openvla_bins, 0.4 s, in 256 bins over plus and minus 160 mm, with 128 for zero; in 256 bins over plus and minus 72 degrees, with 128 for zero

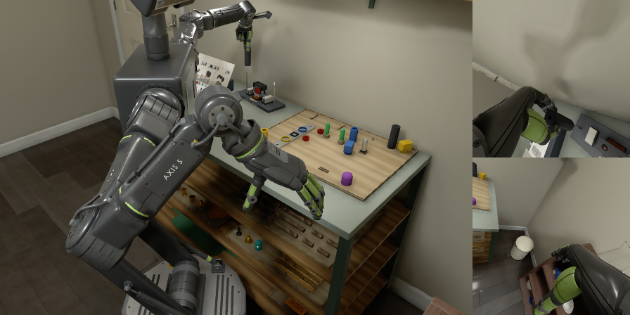R 80 85 673, 1 84 55, 100 0 -2, 96, tips 15 -12 123, 21 106 124, 4 106 125, -13 107 122, -28 104 102. L 56 -532 1823, 2 84 54, 7 54 -84, 21, tips 15 -28 124, 23 -64 125, 6 -63 125, -10 -43 56, -22 -42 51. Base. Camera 801, -1 -84 -55

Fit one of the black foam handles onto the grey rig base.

128 128 128 128 128 128 255 128 128 128 128 128 128 128 128 128 128 128 128 128 128 128 127 130 133 128 127 128 17 128 128 128 128 128 128 128 128 128 128 128 128 128 128 128 128 128 128
